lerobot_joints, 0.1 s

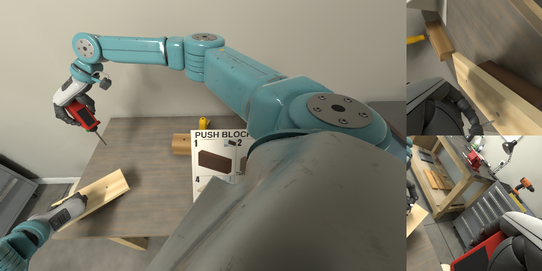R joints 90 34 -84 67 107 -56 -36, 611 -154 272, 6 5 -100, 48 88 7, 29, tips -9 24 120, 23 62 124, 7 73 126. L joints 77 32 -109 99 9 -23 -8, 528 30 122, 84 -9 -53, 24 95 22, 0, tips 18 -38 107, 19 -52 108, 7 -44 66. Torso joints 374. Base. Head -55 49. Camera 91 -64 627, 37 -54 -76, -82 -57 0
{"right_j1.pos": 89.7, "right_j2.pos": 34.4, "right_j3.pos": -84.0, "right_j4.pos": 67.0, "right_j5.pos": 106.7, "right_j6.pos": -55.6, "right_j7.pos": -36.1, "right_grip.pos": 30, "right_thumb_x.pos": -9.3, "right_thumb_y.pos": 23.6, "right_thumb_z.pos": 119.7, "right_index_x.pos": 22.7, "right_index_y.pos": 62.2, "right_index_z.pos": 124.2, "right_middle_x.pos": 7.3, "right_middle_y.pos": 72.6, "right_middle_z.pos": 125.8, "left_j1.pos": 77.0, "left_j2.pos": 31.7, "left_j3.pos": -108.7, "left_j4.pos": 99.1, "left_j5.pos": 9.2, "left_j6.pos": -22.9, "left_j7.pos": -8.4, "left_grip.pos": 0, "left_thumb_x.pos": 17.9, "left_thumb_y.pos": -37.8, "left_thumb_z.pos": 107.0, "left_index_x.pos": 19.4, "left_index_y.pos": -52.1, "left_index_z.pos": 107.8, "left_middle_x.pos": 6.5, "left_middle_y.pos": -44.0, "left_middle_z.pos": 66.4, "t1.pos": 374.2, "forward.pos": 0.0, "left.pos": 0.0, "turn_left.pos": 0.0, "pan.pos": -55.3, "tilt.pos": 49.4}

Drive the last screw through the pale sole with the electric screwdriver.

{"right_j1.pos": 89.5, "right_j2.pos": 32.3, "right_j3.pos": -82.7, "right_j4.pos": 62.3, "right_j5.pos": 108.4, "right_j6.pos": -58.1, "right_j7.pos": -41.6, "right_grip.pos": 15, "right_thumb_x.pos": 14.1, "right_thumb_y.pos": 71.5, "right_thumb_z.pos": 99.9, "right_index_x.pos": 19.7, "right_index_y.pos": 36.8, "right_index_z.pos": 112.2, "right_middle_x.pos": 5.4, "right_middle_y.pos": 52.5, "right_middle_z.pos": 118.3, "left_j1.pos": 82.4, "left_j2.pos": 29.6, "left_j3.pos": -114.2, "left_j4.pos": 97.3, "left_j5.pos": 16.3, "left_j6.pos": -19.4, "left_j7.pos": -9.7, "left_grip.pos": 0, "left_thumb_x.pos": 17.7, "left_thumb_y.pos": -42.9, "left_thumb_z.pos": 103.9, "left_index_x.pos": 19.9, "left_index_y.pos": -48.7, "left_index_z.pos": 106.1, "left_middle_x.pos": 6.5, "left_middle_y.pos": -44.0, "left_middle_z.pos": 64.4, "t1.pos": 374.3, "forward.pos": 0.0, "left.pos": 0.0, "turn_left.pos": 0.0, "pan.pos": -55.3, "tilt.pos": 49.4}
